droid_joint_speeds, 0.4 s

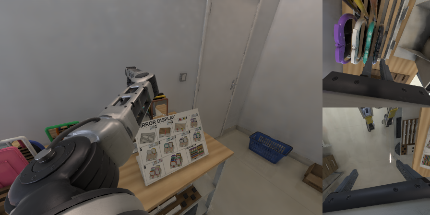R joints 127 37 -90 113 -54 98 -101, 323 -110 404, 0 0 -100, 0 100 0, 110. L joints 105 38 89 44 76 92 -89, 323 704 277, 0 1 -100, -12 -99 -1, 21. Torso joints 477. Base. Head 55 25. Camera 93 75 563, 52 74 -42, 82 -57 0

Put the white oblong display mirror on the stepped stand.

[0.00, 0.00, 0.00, 0.00, 0.00, 0.00, 0.00, 0.00, 0.15, 0.04, -0.14, 0.50, -0.08, -0.03, -0.55, 0.81, 0.000, 0.000, 0.000, 0.000, 0.00, 0.00]
